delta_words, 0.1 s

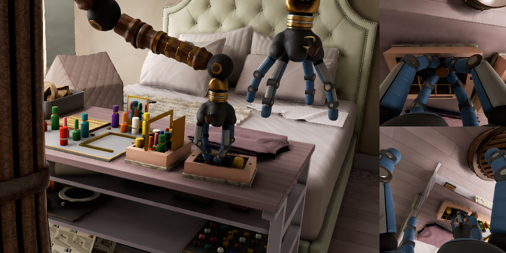R 255 227 1096, 0 100 0, -77 0 64, 195, tips 0 -110 179, 109 0 179, 0 109 179, -109 0 179. L 105 474 1413, 0 100 0, -87 0 -49, 22, tips 0 20 178, 21 0 178, 0 -22 178, -21 0 179. Base. Camera 553, 2 26 96, 100 -6 0

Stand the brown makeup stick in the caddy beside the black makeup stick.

R right 0t500500500m500500500 L left 1 down 1 close 9t500500501i499500500m500501500r501500500 B500500500
